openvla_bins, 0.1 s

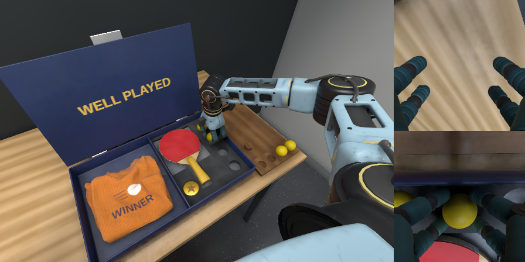R 58 19 732, 4 64 77, 53 64 -56, 19, tips 19 -17 131, 19 18 131, -19 21 131, -19 -20 131. L -424 223 352, 0 66 75, 3 75 -66, 69, tips 19 43 131, 19 -42 131, -19 -43 131, -19 43 131. Base. Head -32 49. Camera 1403, 0 -66 -75

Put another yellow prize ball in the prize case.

128 128 128 128 128 128 82 128 126 128 128 130 128 128 129 128 128 127 128 128 128 128 128 128 128 158 128 128 128 128 128 128 128 128 128 128 128 128 128 128 128 128 128
